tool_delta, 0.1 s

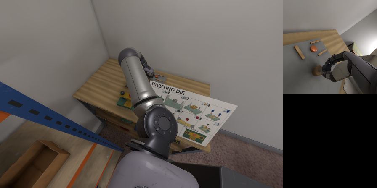R 68 574 580, 0 100 0, 97 0 -25, 17, tips 13 25 104, 20 54 105, 6 55 105, -9 34 54. Base. Head -67 55. Camera 649, 0 82 57, 100 0 0

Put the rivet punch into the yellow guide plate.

R499500489500500500485t501516495i499491498m500493497r500500499 B500500500
